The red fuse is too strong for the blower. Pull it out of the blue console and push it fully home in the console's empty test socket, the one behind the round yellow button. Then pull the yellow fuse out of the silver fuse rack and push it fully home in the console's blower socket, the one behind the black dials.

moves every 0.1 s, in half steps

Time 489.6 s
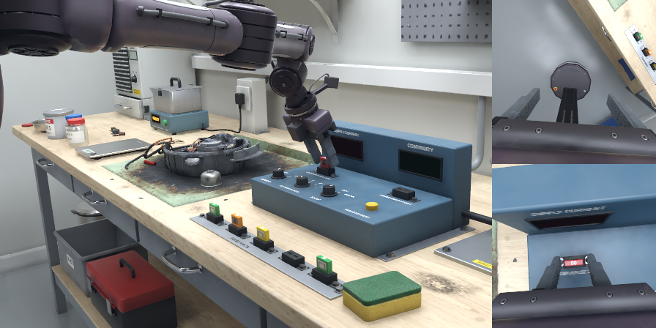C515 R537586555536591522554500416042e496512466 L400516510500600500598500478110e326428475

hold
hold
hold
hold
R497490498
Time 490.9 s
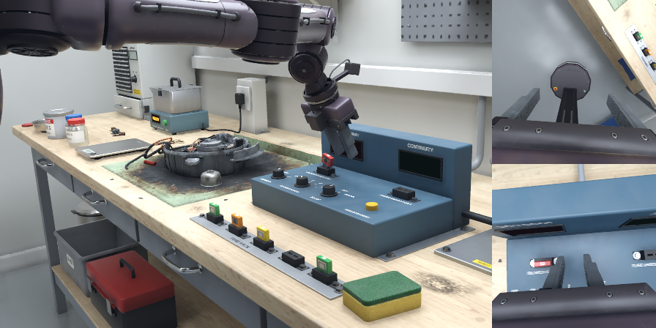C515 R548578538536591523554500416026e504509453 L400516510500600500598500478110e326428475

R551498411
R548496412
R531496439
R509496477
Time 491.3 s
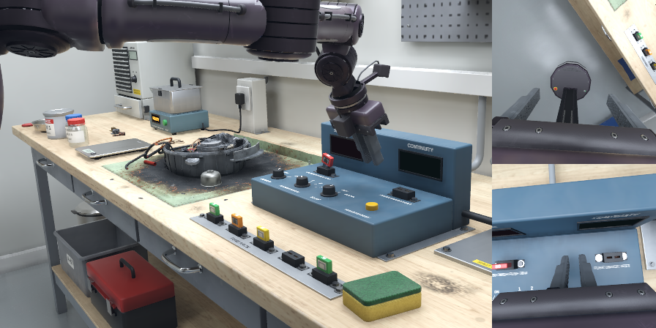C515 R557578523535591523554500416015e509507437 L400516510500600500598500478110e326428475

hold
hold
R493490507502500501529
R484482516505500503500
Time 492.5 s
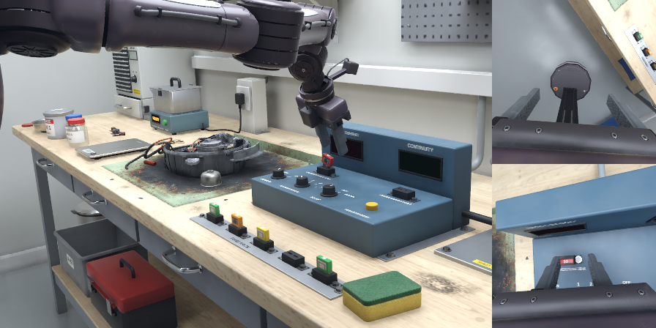C515 R540577550526589537553518417044e504510451 L400516510500600500598500478110e326428475

R475518531511500505500
R487524515509500504500
R492524504509500504500
R496518499507500505500
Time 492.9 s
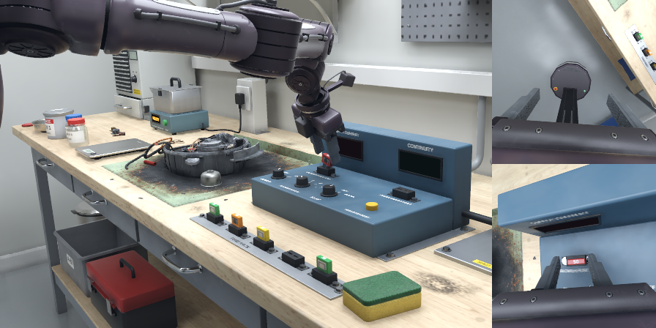C515 R538582554523588542552526419044e504513452 L400516510500600500598500478110e326428475

R497510498503500502500
R497506498
hold
hold
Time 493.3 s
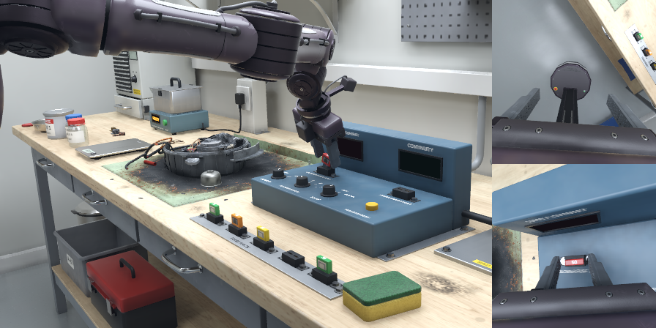C515 R538584554522587543552527419044e504514451 L400516510500600500598500478110e326428475

hold
hold
R497496498500500500471
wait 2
R498498499
hold
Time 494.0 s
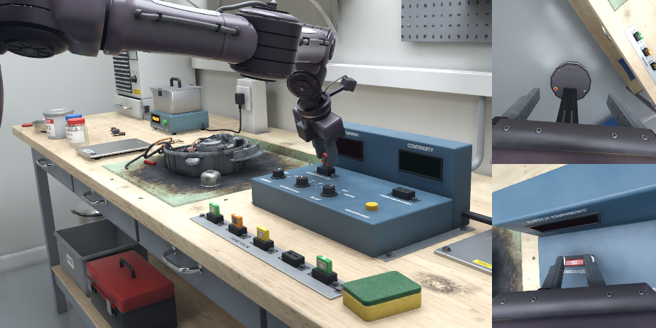C515 R538584554522588543552527419029e503514451 L400516510500600500598500478110e326428475

hold
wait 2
R495494497
R495488497
R495476497
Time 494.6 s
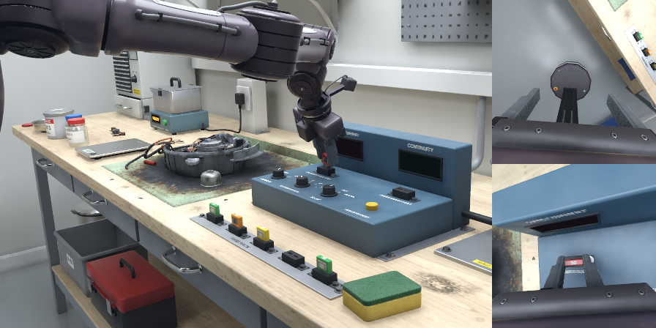C515 R538583554522588543552527419028e504514451 L400516511500600500598500478110e326428475

R495464497
R503466485
R517474466
R532482444498500499500
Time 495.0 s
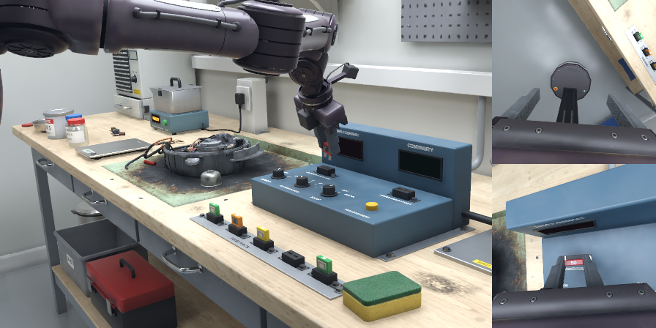C515 R539577551522587543552527419028e505512448 L399516510500600500598500478110e326428475

R545492427495500497500e516484457
R550498416492500494500e515478454
R550498413489500492500e511482457
R549498414486500492500
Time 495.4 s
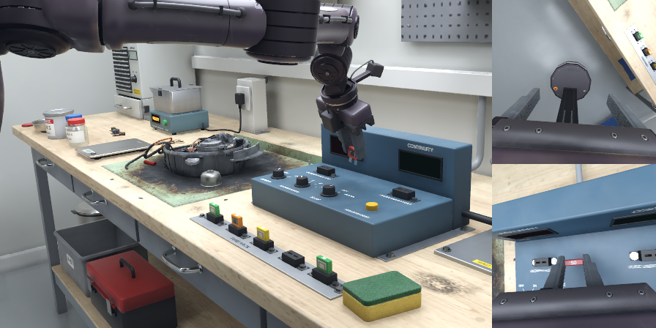C515 R551576533526589538553520418028e509508436 L400516510500600500598500478110e326428475

R549498414486500492500
R548500416484500491500
R546502422485500490500
R539504435487500491500
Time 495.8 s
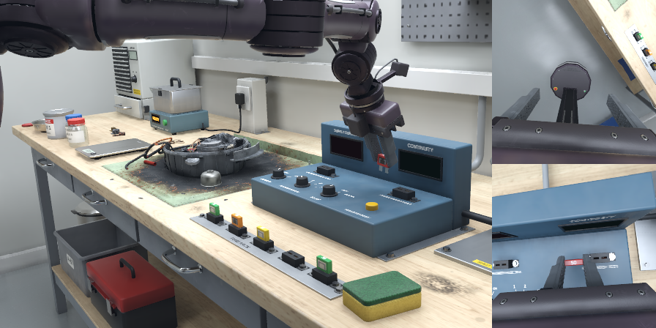C515 R562577515532591528554507416028e510505428 L400516510500600500598500478110e326428475

R529508449490500493500
R517510466493502495500
R506512482
R500508493
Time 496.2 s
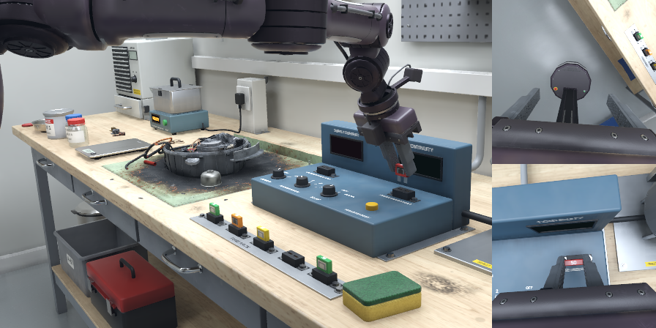C515 R567579507535591523554500416028e510504425 L400516510500600500598500478110e326428475

hold
hold
R498502496
R499506494
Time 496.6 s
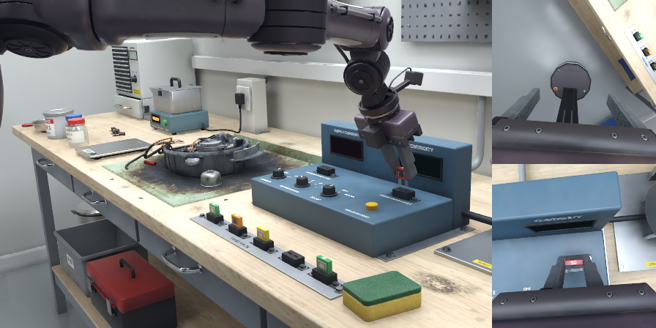C515 R567580507535591523554500416028e510505425 L400516510500600500598500478110e326428475

R498508496
R497508498500498500500
R497506498
R497506498500500500500
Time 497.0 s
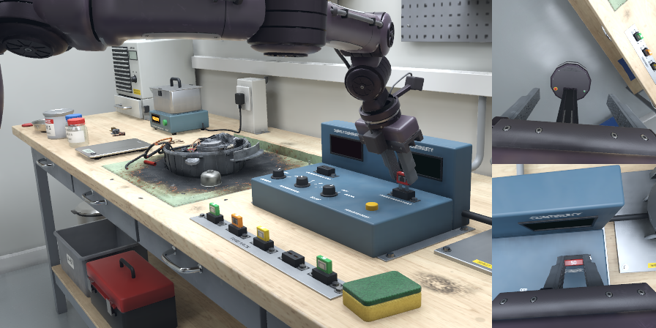C515 R567582507535591523554500416028e510505425 L400516510500600500598500478110e326428475

R497506498
R497510498
hold
hold
